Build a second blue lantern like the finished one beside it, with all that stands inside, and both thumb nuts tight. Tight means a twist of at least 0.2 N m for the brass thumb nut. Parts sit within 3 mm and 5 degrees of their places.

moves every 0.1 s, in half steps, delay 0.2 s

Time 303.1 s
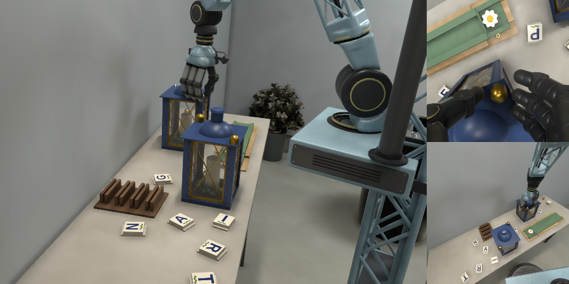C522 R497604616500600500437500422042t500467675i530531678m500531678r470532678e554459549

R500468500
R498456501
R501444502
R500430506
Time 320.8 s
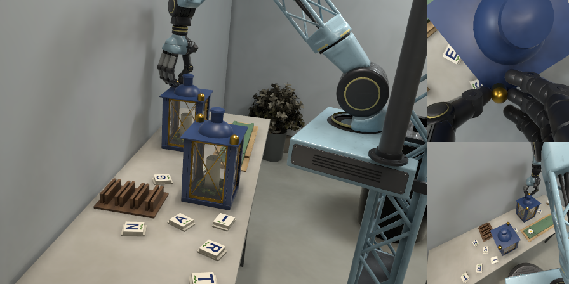C522 R471604655496600495425494435021t500479676i530518677m500523679r470520678e529481572

hold
Rm500493498
Rm500494498
R500502500
hold
R500502500500502500500
R502502499500516500500
R502502499500532500500e488504487
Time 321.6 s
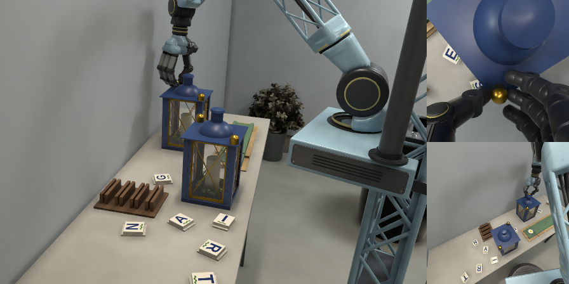C522 R471604655496600495424494435021t500479676i530518677m500523678r470519678e529482572

R500502500500538500500
R499502498500538500500i500499500m500493498
R502500499500540500500t500504499m500493498
R500500500500540500500
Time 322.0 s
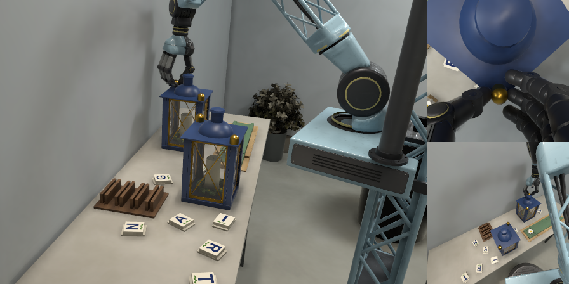C522 R471604655495600496412494453021t500479676i530518677m500523678r470519678e527482570

R499502498500540500500
R502502499500538500500e486508481
R500502500500538500500t500503499m500494498
R500500500499538498500m500494499
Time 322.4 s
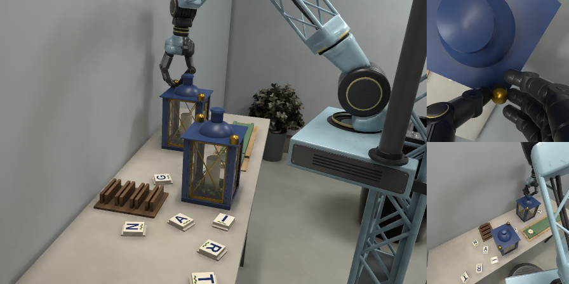C522 R471604655494600498402494481021t500479676i530518677m500523678r470519678e526482567

R500500500500538500500i500501501
R500502500500540500500
R500500500500540500500m500495499
R500502500500538500500
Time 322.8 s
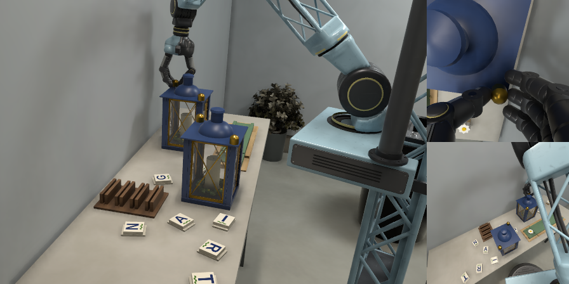C522 R471604655494600499401494510021t500479676i530518677m500523678r470519678e523484563

R499502498500538500500t500502500r500501500e484510480
R500500500500536500500
R500502500500522500500m500496499
R502502499
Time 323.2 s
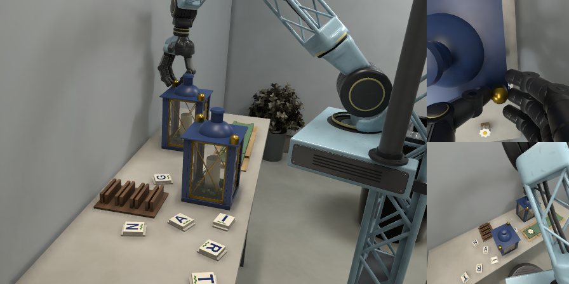C522 R471604655494600501408494538022t500478676i530519678m500523678r470520678e521485560

Rt500502499i500501500
Rr500501500
Rm500497499
R500500500t500501500i500499500m500499500r500501500
Rt500499500i500501500m500501500
R500498500m500501500r500501500
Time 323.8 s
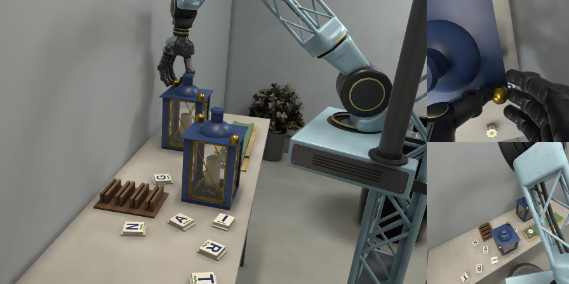C522 R471604655494600501410494544022t500478676i530519678m500524679r470521678e520486559

Ri500501500r500500499
Rt500499500r500501500
Rt500497500i500502500m500502500r500503500
Rt500493500i500507500m500505500r500506501
Rt500493500i500508500m500506500r500507501
Rm500504499r500504500
Rm500501499r500502500
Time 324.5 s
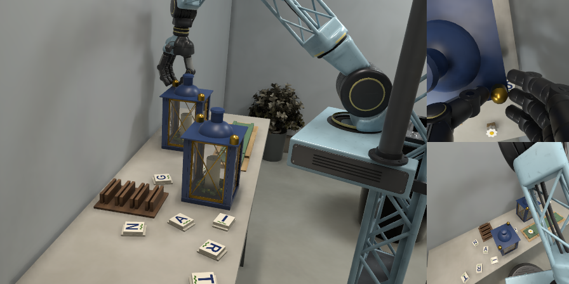C522 R471604655494600501410494544031t500474676i530523678m500527679r470525678e520486559

Rm500498500
Rm500498500
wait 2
R501500502501492498500
R501500502501482498500
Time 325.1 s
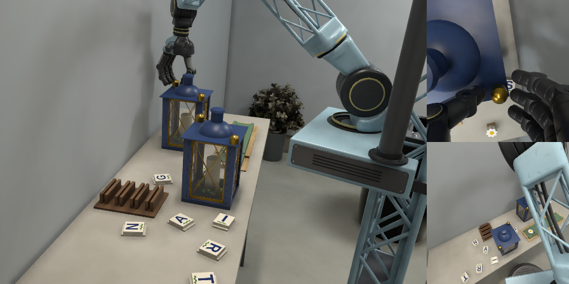C522 R471604655494600501410494544035t500470676i530528678m500528678r470528678e520486559

R500500500499472498500
R500498500500466500500
R500498500500466500500
R498500499501466498500e504498507
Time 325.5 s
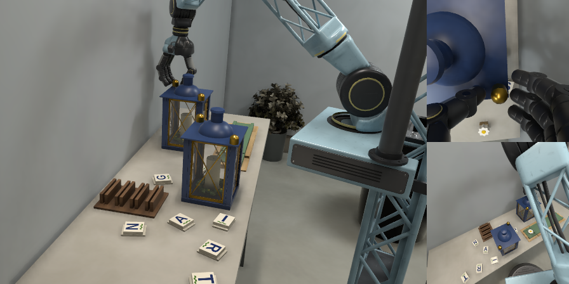C522 R471604655495600501404495529035t500470676i530528678m500528678r470528678e520485560

R498500501501466498500
R498500501499464498500
R501498502500464500500
R500498500502466499500e506496507
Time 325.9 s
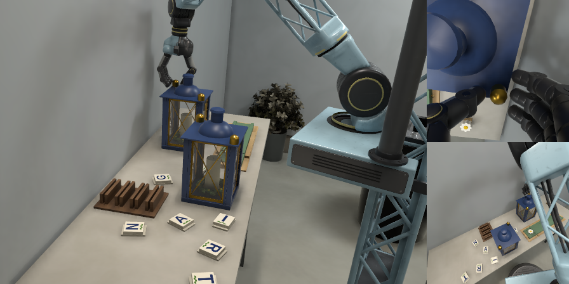C522 R471604655496600500400496503035t500470676i530528678m500528678r470528678e522484562

R500500500501466498500
R499500498501466498500
R501500502499466498500
R501500502499466498500
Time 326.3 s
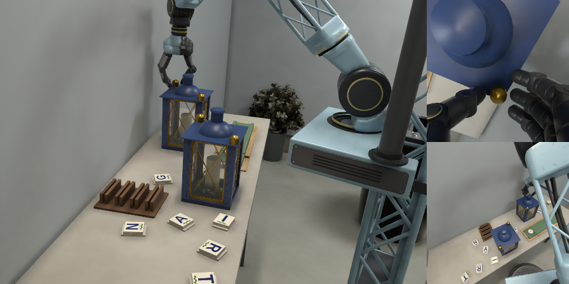C522 R471604655498600500403498477035t500470676i530528678m500528678r470528678e524483564

R498500501499466498500
R499500498502466499500e503498503
R499498498502464499500
R500498500501466498500
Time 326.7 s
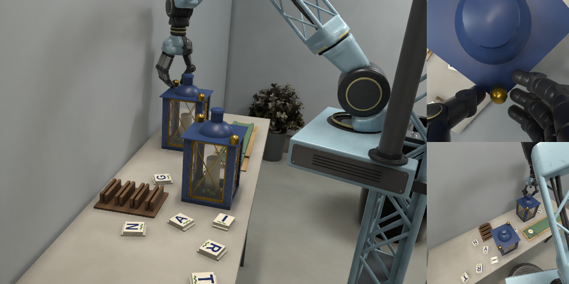C522 R471604655499600499412499453035t500470676i530528678m500528678r470528678e526483567

R499500502499472498500
R501500502500478500500
R500500500500486500500
hold
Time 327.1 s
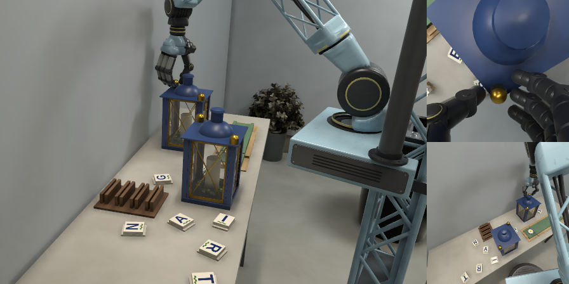C522 R471604655500600500425500434035t500470676i530528678m500528678r470528678e527482568

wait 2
Rt500503500i500498500m500498500r500499500
Rt500506500i500495500m500495500r500495500
hold
Rt500506500i500495500m500495500r500495500
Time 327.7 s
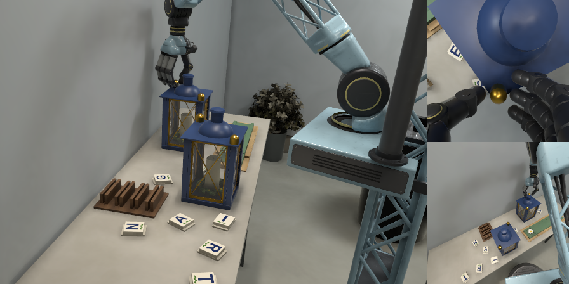C522 R471604655500600500428500431035t500470676i530528678m500528678r470528678e527482569

Rt500501500i500499500m500499500r500500501
Rt500507498i500497499m500497499r500497499
Rt500512495i500494498m500494498r500494498
Rt500515494i500493497m500492497r500492497
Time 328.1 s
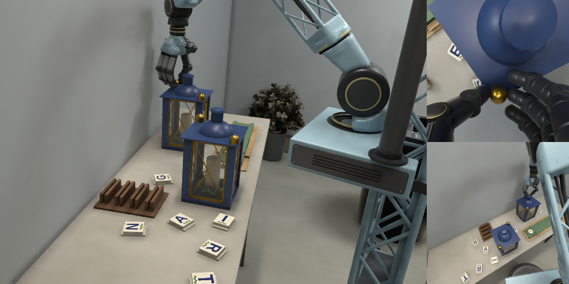C522 R471604655500600500428500431024t500476676i530523678m500523678r470523678e527482569

R499500498500502500500t500513495i500495498
R499500498500514500500i500497500m500491498
R499500498500528500500t500510497r500499500
R499500498500548500500t500509497i500500501m500491498r500500501
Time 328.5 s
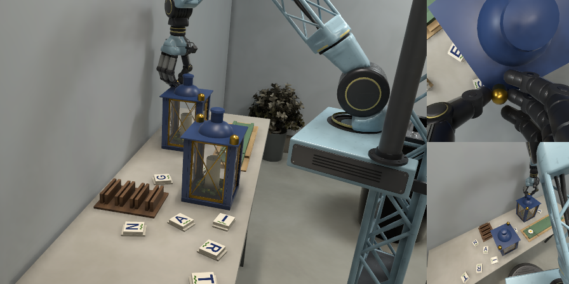C522 R471604655500600500427500432020t500480675i530517675m500523678r470516676e527482569

R497500497500564500500t500507498m500492498r500501501e476512476
R497500497500572500500t500506498i500502500m500494498r500502501
R498500499500572500500t500504499m500495499
R498500501500572500500t500504499i500503501r500503501
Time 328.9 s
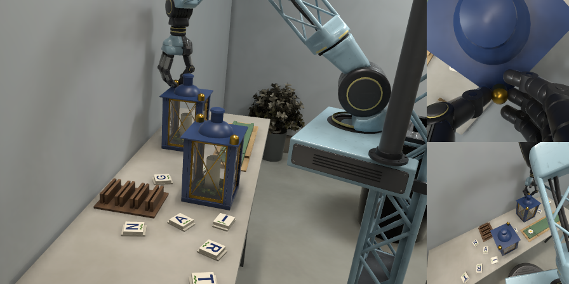C522 R471604655500600500406500465021t500479675i530516676m500523678r470516676e524483566

R498500499499572498500t500503499e474522474
R498500499499572498500
R498502499500570500500t500503499i500501500
R500500500500558500500t500503499i500501500m500496499r500501500
